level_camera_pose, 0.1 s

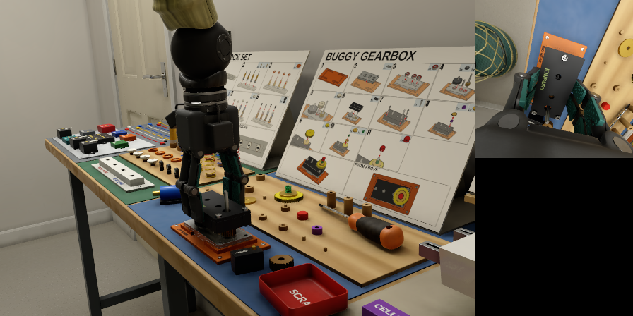R -51 238 697, 0 100 1, 86 0 50, 57. Camera 291, -1 24 97, 100 6 0
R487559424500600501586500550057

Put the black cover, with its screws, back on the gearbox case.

R487561424500600501587499550049
